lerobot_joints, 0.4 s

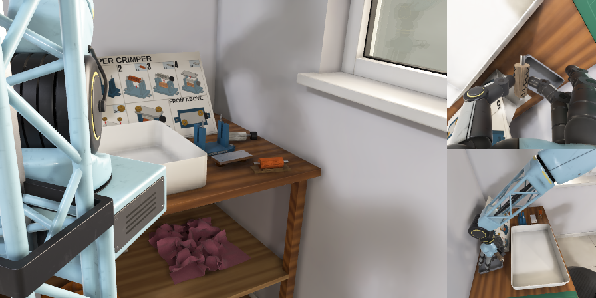R joints -28 45 15 87 -14 50 -46, 651 461 129, -1 -1 -100, -7 100 -1, 24, tips 0 -25 175, 30 95 176, 0 22 177, -30 108 171. Torso joints 474. Camera -387 -409 522, 88 31 -36, 35 -94 4
{"j1.pos": -27.8, "j2.pos": 45.3, "j3.pos": 15.3, "j4.pos": 87.4, "j5.pos": -14.3, "j6.pos": 49.8, "j7.pos": -45.7, "grip.pos": 15, "thumb_x.pos": 0.0, "thumb_y.pos": -24.7, "thumb_z.pos": 175.1, "index_x.pos": 30.3, "index_y.pos": 94.6, "index_z.pos": 176.1, "middle_x.pos": 0.0, "middle_y.pos": 22.2, "middle_z.pos": 177.3, "ring_x.pos": -30.3, "ring_y.pos": 107.7, "ring_z.pos": 170.5, "t1.pos": 474.1}

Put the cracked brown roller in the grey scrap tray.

{"j1.pos": -29.2, "j2.pos": 53.2, "j3.pos": 16.9, "j4.pos": 77.4, "j5.pos": -17.1, "j6.pos": 52.0, "j7.pos": -52.6, "grip.pos": 6, "thumb_x.pos": 0.0, "thumb_y.pos": -12.2, "thumb_z.pos": 171.0, "index_x.pos": 30.3, "index_y.pos": 94.2, "index_z.pos": 176.2, "middle_x.pos": 0.0, "middle_y.pos": 2.3, "middle_z.pos": 170.1, "ring_x.pos": -30.3, "ring_y.pos": 108.2, "ring_z.pos": 170.2, "t1.pos": 474.2}
